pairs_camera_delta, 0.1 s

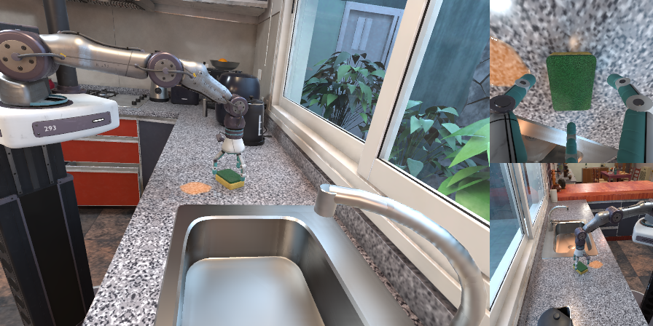R -45 29 874, -7 92 39, 99 1 17, 104, tips 0 -59 123, 51 29 123, -51 29 123. Camera 1320, 10 -92 -39

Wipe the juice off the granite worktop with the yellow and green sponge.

position x=-1 y=+20 z=+8 rotation rx=+0.2 ry=+0.3 rz=-0.7 thumb thumb_x=+0 thumb_y=+0 thumb_z=+0 index index_x=+0 index_y=+0 index_z=+0 middle middle_x=+0 middle_y=+0 middle_z=+0
